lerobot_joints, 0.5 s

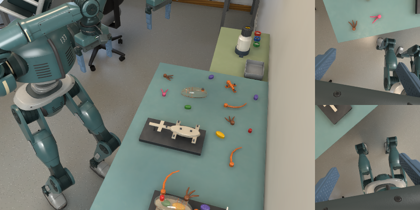R joints 136 6 -95 82 -45 97 -104, 350 42 386, 0 0 -100, 0 -100 0, 110. L joints 16 132 -1 103 134 -96 9, 308 428 365, 0 0 -100, 0 -100 0, 110. Torso joints 367. Base. Camera 1069 -459 1014, -46 54 -71, 75 66 1
{"right_j1.pos": 135.9, "right_j2.pos": 6.4, "right_j3.pos": -94.8, "right_j4.pos": 82.0, "right_j5.pos": -44.8, "right_j6.pos": 96.9, "right_j7.pos": -103.5, "right_grip.pos": 100, "left_j1.pos": 16.1, "left_j2.pos": 131.9, "left_j3.pos": -0.9, "left_j4.pos": 103.1, "left_j5.pos": 133.5, "left_j6.pos": -96.5, "left_j7.pos": 9.2, "left_grip.pos": 100, "t1.pos": 366.8, "forward.pos": 0.0, "left.pos": 0.0, "turn_left.pos": 0.0}

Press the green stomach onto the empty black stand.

{"right_j1.pos": 136.0, "right_j2.pos": 6.4, "right_j3.pos": -94.7, "right_j4.pos": 82.1, "right_j5.pos": -44.8, "right_j6.pos": 96.9, "right_j7.pos": -103.4, "right_grip.pos": 100, "left_j1.pos": 16.2, "left_j2.pos": 131.9, "left_j3.pos": -0.9, "left_j4.pos": 103.2, "left_j5.pos": 133.6, "left_j6.pos": -96.5, "left_j7.pos": 9.2, "left_grip.pos": 100, "t1.pos": 366.8, "forward.pos": 47.2, "left.pos": 72.7, "turn_left.pos": -0.1}
